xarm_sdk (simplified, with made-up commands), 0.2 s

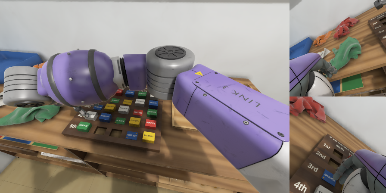R 500 155 875, -1 -3 -100, 92 -39 0, 42, tips 15 18 124, 24 75 126, 6 75 125, -10 40 62. L 300 474 993, 0 0 -100, -100 0 0, 96, tips 15 12 123, 21 -106 124, 4 -106 125, -13 -107 122. Base. Head -10 44. Camera 194 -14 1209, 70 -13 -70, -18 -98 0
right.set_servo_cartesian([499.7, 155.0, 875.1, 180.0, 2.1, 66.9])
right.set_gripper_position(371)
right.move_thumb(14.5, 18.1, 124.4)
right.move_index(23.8, 75.1, 125.8)
right.move_middle(6.4, 75.0, 125.5)
right.move_ring(-9.8, 39.8, 62.1)
left.set_servo_cartesian([299.6, 474.0, 992.7, 179.9, -0.1, -89.9])
left.set_gripper_position(850)
left.move_thumb(15.0, 12.0, 123.1)
left.move_index(21.1, -105.7, 124.2)
left.move_middle(4.0, -106.2, 125.3)
left.move_ring(-12.5, -106.9, 121.5)
base.move(0.0, 0.0, 0.0)
head.move(-10.2, 44.3)

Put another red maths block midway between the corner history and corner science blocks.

right.set_servo_cartesian([512.0, 116.2, 883.1, 180.0, 2.1, 61.4])
right.set_gripper_position(376)
right.move_thumb(14.6, 18.0, 124.4)
right.move_index(23.5, 75.2, 125.8)
right.move_middle(6.4, 75.2, 125.4)
right.move_ring(-9.8, 40.0, 65.4)
left.set_servo_cartesian([299.7, 473.8, 992.9, 179.9, 0.0, -89.9])
base.move(-0.2, 0.0, 0.0)
